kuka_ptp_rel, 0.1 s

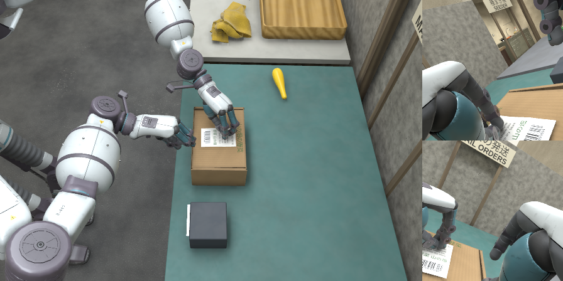R joints 103 46 -104 134 3 -92 109, 656 -97 184, 51 2 -86, 85 -19 50, 17, tips 21 32 153, 23 85 154, 9 54 93. L joints 112 41 -114 101 -7 -12 101, 784 -3 118, 28 -39 -88, -63 61 -48, 0, tips 21 -50 148, 31 -62 153, 6 -61 153. Torso joints 473. Base. Camera 750 -792 1168, -1 58 -81, 100 2 0

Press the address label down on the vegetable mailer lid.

R: PTP_REL {A1 0.44, A2 2.00, A3 -0.10, A4 0.54, A5 -0.41, A6 1.38, A7 -0.34}
R: GRIP(32.5)
R: SET_thumb({thumb_x 0.0, thumb_y -3.3, thumb_z 0.0})
R: SET_index({index_x 0.5, index_y 3.4, index_z 0.0})
L: PTP_REL {A1 0.34, A2 0.49, A3 -0.66, A4 1.98, A5 -0.75, A6 -1.47, A7 0.68}
